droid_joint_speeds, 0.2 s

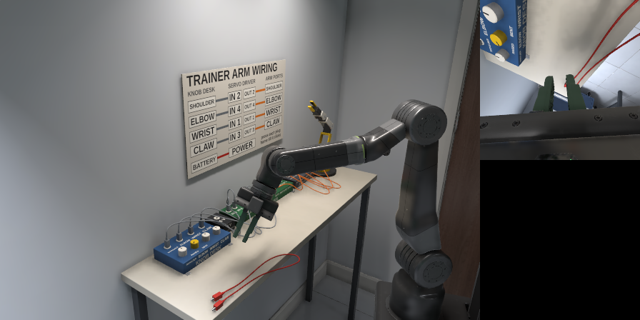R joints -28 18 78 14 56 106, 544 242 928, 32 40 -86, -93 -5 -37, 17. Torso joints 220. Base. Camera 247 1079 1463, 32 -89 -34, -94 -33 -1

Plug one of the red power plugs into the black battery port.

[-0.14, 0.05, 0.01, 0.28, -0.19, 0.63, 0.85, 0.000, 0.000, 0.000, 0.00]
